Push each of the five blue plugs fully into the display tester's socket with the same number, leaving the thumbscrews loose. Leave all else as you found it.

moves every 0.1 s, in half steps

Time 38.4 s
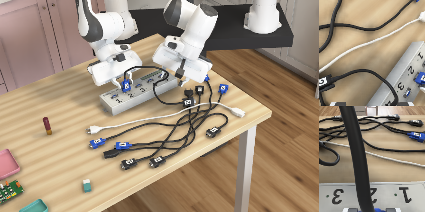C539 R455746590546555431417501445030e421636695 L499734577452586484412454514056e571658688

L513476500515488512500
L511482500510492508500
L507490498505496504500
hold
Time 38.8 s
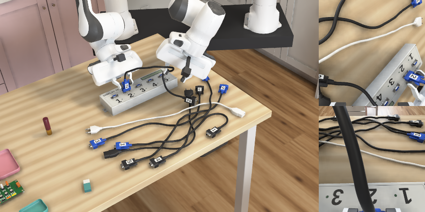C539 R455746589546555431417500445030e421636695 L500730578448584487415448504056e573655688

hold
hold
hold
L501500498499500502524
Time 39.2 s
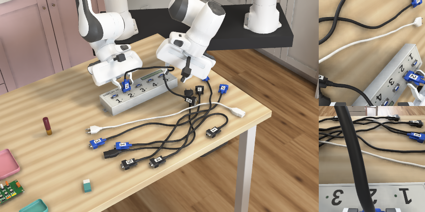C539 R455746589546555431417500445030e421636695 L500730578448584487415448504056e573655688

hold
L502498501
hold
hold
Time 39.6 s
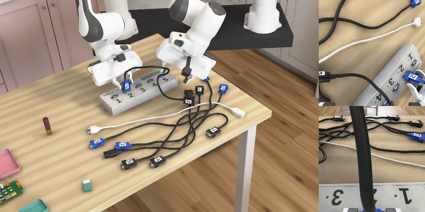C539 R455746589546555431417501445030e421636695 L500730578447584487415447504080e573655688

hold
L497502501
L483504504
L470504512
